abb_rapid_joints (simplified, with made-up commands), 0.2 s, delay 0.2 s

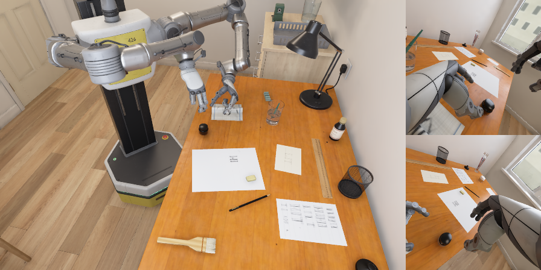R joints 105 14 -76 97 -111 99 -67, 471 162 186, 0 0 -100, 99 -17 0, 60, tips 12 12 134, 26 88 135, 7 88 135, -11 43 71. L joints -1 98 -27 125 -130 -5 -82, 452 283 102, 17 -85 -50, -98 -19 -1, 46, tips 12 -8 134, 16 -93 136, 7 -47 80, -10 -43 72. Torso joints 604. Camera 1162 -257 801, -60 38 -70, 54 84 -1
T_ROB_R: MoveAbsJ [105.4,14.0,-76.2,97.1,-111.2,98.5,-67.1], v10, fine, tool0;
T_ROB_R: g_MoveTo 59.9;
T_ROB_R: Set_thumb [12.3,12.4,133.6];
T_ROB_R: Set_index [25.7,88.5,135.4];
T_ROB_R: Set_middle [6.9,88.4,135.2];
T_ROB_R: Set_ring [-10.9,43.3,71.5];
T_ROB_L: MoveAbsJ [-1.0,97.6,-27.4,124.7,-129.6,-4.7,-81.6], v10, fine, tool0;
T_ROB_L: g_MoveTo 45.8;
T_ROB_L: Set_thumb [11.6,-8.1,134.0];
T_ROB_L: Set_index [16.1,-93.5,135.9];
T_ROB_L: Set_middle [7.1,-46.8,80.2];
T_ROB_L: Set_ring [-10.4,-43.0,71.6];
Set_torso [603.5];

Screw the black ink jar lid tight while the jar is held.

T_ROB_R: g_MoveTo 60.1;
T_ROB_R: Set_thumb [12.0,12.0,133.6];
T_ROB_R: Set_index [25.7,88.7,135.4];
T_ROB_R: Set_middle [6.8,88.3,135.2];
T_ROB_L: MoveAbsJ [-2.1,102.3,-27.1,124.5,-127.7,-8.8,-80.5], v100, fine, tool0;
T_ROB_L: g_MoveTo 46.3;
T_ROB_L: Set_thumb [10.9,-7.8,133.9];
T_ROB_L: Set_index [16.2,-93.7,135.9];
T_ROB_L: Set_middle [7.1,-46.8,80.3];
T_ROB_L: Set_ring [-10.4,-42.9,71.6];
